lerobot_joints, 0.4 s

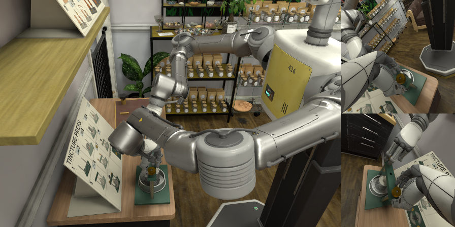R joints 56 58 -76 126 44 -51 40, 552 -104 929, -1 -2 -100, 64 77 -2, 43, tips 14 21 134, 26 80 135, 6 80 136, -11 43 70. L joints 82 42 -88 94 124 -57 -73, 568 45 930, 1 1 -100, 59 81 1, 44, tips 14 -21 134, 26 -81 136, 6 -80 135, -11 -43 70. Torso joints 776. Base. Camera 611 691 1600, -14 -82 -56, -99 15 2
{"right_j1.pos": 56.2, "right_j2.pos": 57.9, "right_j3.pos": -76.3, "right_j4.pos": 126.0, "right_j5.pos": 43.8, "right_j6.pos": -50.5, "right_j7.pos": 40.2, "right_grip.pos": 41, "right_thumb_x.pos": 13.8, "right_thumb_y.pos": 21.5, "right_thumb_z.pos": 133.7, "right_index_x.pos": 26.0, "right_index_y.pos": 80.5, "right_index_z.pos": 135.4, "right_middle_x.pos": 6.5, "right_middle_y.pos": 80.4, "right_middle_z.pos": 135.7, "right_ring_x.pos": -10.6, "right_ring_y.pos": 43.5, "right_ring_z.pos": 69.5, "left_j1.pos": 81.6, "left_j2.pos": 41.8, "left_j3.pos": -87.8, "left_j4.pos": 94.3, "left_j5.pos": 124.5, "left_j6.pos": -57.4, "left_j7.pos": -73.2, "left_grip.pos": 42, "left_thumb_x.pos": 13.7, "left_thumb_y.pos": -20.9, "left_thumb_z.pos": 134.2, "left_index_x.pos": 25.5, "left_index_y.pos": -81.0, "left_index_z.pos": 135.8, "left_middle_x.pos": 6.4, "left_middle_y.pos": -80.5, "left_middle_z.pos": 135.4, "left_ring_x.pos": -10.6, "left_ring_y.pos": -43.4, "left_ring_z.pos": 69.5, "t1.pos": 775.8, "forward.pos": 0.0, "left.pos": 0.0, "turn_left.pos": 0.0}

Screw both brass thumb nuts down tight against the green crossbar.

{"right_j1.pos": 70.3, "right_j2.pos": 58.6, "right_j3.pos": -83.4, "right_j4.pos": 116.5, "right_j5.pos": 92.0, "right_j6.pos": -39.0, "right_j7.pos": -21.8, "right_grip.pos": 41, "right_thumb_x.pos": 14.1, "right_thumb_y.pos": 21.2, "right_thumb_z.pos": 133.7, "right_index_x.pos": 25.3, "right_index_y.pos": 81.2, "right_index_z.pos": 135.3, "right_middle_x.pos": 6.4, "right_middle_y.pos": 80.5, "right_middle_z.pos": 135.7, "right_ring_x.pos": -10.7, "right_ring_y.pos": 43.6, "right_ring_z.pos": 70.8, "left_j1.pos": 91.6, "left_j2.pos": 48.0, "left_j3.pos": -107.7, "left_j4.pos": 110.8, "left_j5.pos": 105.3, "left_j6.pos": -21.4, "left_j7.pos": -24.9, "left_grip.pos": 42, "left_thumb_x.pos": 13.9, "left_thumb_y.pos": -20.4, "left_thumb_z.pos": 134.2, "left_index_x.pos": 25.6, "left_index_y.pos": -80.8, "left_index_z.pos": 135.9, "left_middle_x.pos": 6.4, "left_middle_y.pos": -79.9, "left_middle_z.pos": 135.4, "left_ring_x.pos": -10.6, "left_ring_y.pos": -43.5, "left_ring_z.pos": 70.7, "t1.pos": 775.0, "forward.pos": 0.0, "left.pos": 0.0, "turn_left.pos": 0.0}
